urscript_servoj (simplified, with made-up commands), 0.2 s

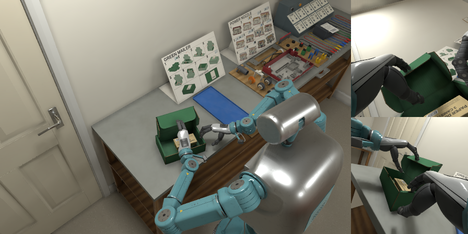R joints 79 42 -105 128 -9 -50 105, 446 -10 76, 26 48 -84, 82 36 45, 60, tips 15 9 125, 21 84 125, 4 85 125. L joints 53 52 -75 121 -50 -38 111, 540 92 154, 71 -47 -52, -49 19 -85, 83, tips 15 3 124, 21 -94 126, 5 -95 125. Torso joints 270. Base. Camera -95 739 1336, 47 -44 -76, -69 -73 0
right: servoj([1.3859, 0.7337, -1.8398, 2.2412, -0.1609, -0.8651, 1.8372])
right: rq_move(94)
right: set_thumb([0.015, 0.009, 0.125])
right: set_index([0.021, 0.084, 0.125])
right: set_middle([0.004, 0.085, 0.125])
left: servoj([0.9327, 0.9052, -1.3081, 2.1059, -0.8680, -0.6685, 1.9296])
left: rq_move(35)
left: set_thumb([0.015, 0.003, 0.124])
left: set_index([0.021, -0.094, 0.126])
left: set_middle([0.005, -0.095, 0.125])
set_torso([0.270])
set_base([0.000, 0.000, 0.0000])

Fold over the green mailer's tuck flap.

right: servoj([1.3875, 0.7253, -1.8496, 2.2227, -0.1281, -0.8540, 1.8370])
right: rq_move(133)
right: set_middle([0.003, 0.075, 0.125])
left: servoj([1.2131, 0.9665, -1.3800, 2.2357, -0.3008, -0.7276, 1.6404])
left: rq_move(37)
left: set_index([0.021, -0.096, 0.125])
left: set_middle([0.004, -0.093, 0.126])
